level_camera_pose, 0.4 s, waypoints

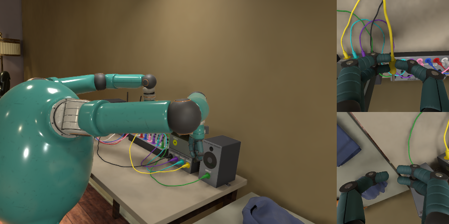R 148 387 936, 12 99 1, -17 1 98, 14, tips 0 -16 129, 12 15 131, -12 15 131. L -65 364 1262, 7 99 8, -60 -2 80, 5, tips 0 12 128, 12 -11 130, -12 -11 130. Base. Camera 554, 2 22 98, 100 -9 0
R537597484512599501483501598014t500500500i500500500m500500500 L484591565507599508440498580005t500500500i500500500m500500500 B500500500

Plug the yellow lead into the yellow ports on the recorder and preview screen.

L486590555507599508440498580000t500484489i500512493m500515492
